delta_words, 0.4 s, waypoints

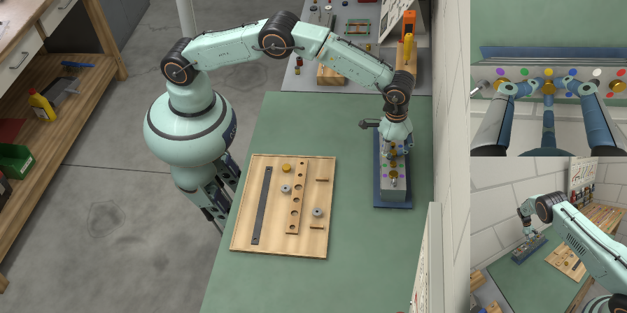R 285 1184 1052, -1 100 0, 64 1 77, 19, tips 0 -17 146, 15 9 146, -16 9 146. Base. Camera 1270, -12 72 68, 99 16 0

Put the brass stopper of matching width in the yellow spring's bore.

R right 0 open 7t500495500i504503500m496502500 B500500500
